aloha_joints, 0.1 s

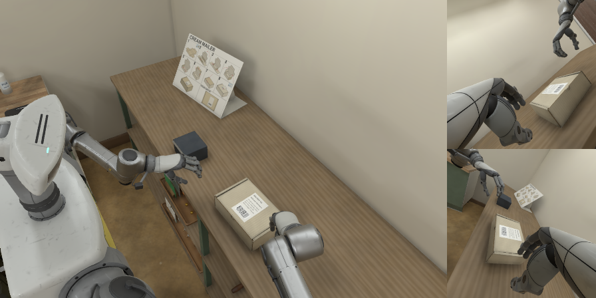R joints 56 73 -68 129 68 -38 12, 553 -174 165, 5 8 -100, 49 87 9, 49, tips 13 18 135, 25 84 135, 7 84 136, -11 84 132. L joints 7 72 -56 135 -41 -39 94, 467 204 137, 52 -24 -82, -75 34 -57, 49, tips 13 -18 135, 25 -83 136, 7 -84 136, -11 -84 131. Torso joints 811. Base. Camera 130 -509 1056, 40 59 -70, 83 -56 -1
[0.131, 1.249, -0.984, 2.359, -0.713, -0.680, 1.646, 0.47, 0.013, -0.018, 0.135, 0.025, -0.083, 0.136, 0.007, -0.084, 0.136, -0.011, -0.084, 0.131, 0.972, 1.267, -1.194, 2.247, 1.191, -0.664, 0.218, 0.47, 0.013, 0.018, 0.135, 0.025, 0.084, 0.135, 0.007, 0.084, 0.136, -0.011, 0.084, 0.132, 0.811, 0.000, 0.000, 0.000]

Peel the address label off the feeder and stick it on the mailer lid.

[0.133, 1.247, -0.986, 2.358, -0.711, -0.682, 1.644, 0.47, 0.013, -0.019, 0.135, 0.025, -0.083, 0.136, 0.007, -0.084, 0.136, -0.011, -0.083, 0.131, 0.969, 1.268, -1.194, 2.244, 1.194, -0.659, 0.214, 0.48, 0.013, 0.019, 0.135, 0.025, 0.084, 0.135, 0.007, 0.084, 0.136, -0.011, 0.084, 0.132, 0.811, 0.000, 0.000, 0.000]
